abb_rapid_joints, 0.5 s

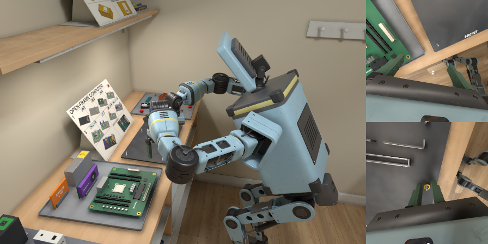R joints 130 -10 -100 62 -79 83 -59, 527 117 25, 0 0 -100, -76 -64 0, 24. L joints 137 73 -91 118 -80 99 -153, 430 363 106, -1 0 -100, -34 -94 0, 110. Torso joints 318. Base. Camera -132 1111 786, 45 -74 -50, -85 -53 2
T_ROB_R: MoveAbsJ [129.7,-10.3,-100.2,62.0,-78.7,83.0,-59.1], vmax, fine, tool0;
T_ROB_R: g_MoveTo 24.2;
T_ROB_L: MoveAbsJ [137.5,72.9,-91.5,118.5,-79.9,99.2,-153.3], vmax, fine, tool0;
T_ROB_L: g_MoveTo 110.0;
Set_torso [317.7];
Set_base [0.0,0.0,0.0];

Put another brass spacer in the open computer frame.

T_ROB_R: MoveAbsJ [132.6,-7.9,-98.2,65.1,-77.3,85.3,-58.3], vmax, fine, tool0;
T_ROB_L: MoveAbsJ [137.5,72.8,-91.5,118.5,-79.9,99.2,-153.2], vmax, fine, tool0;
